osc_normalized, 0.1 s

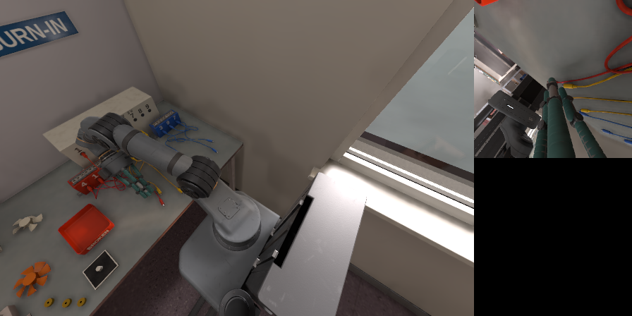R 469 95 48, -73 4 -68, 68 -3 -73, 24. Base. Camera -18 110 726, 33 -47 -82, -82 -58 0

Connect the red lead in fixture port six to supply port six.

[-0.056, -0.015, -0.020, 0.003, 0.020, -0.039, 0.62, 0.000, 0.000, 0.000]
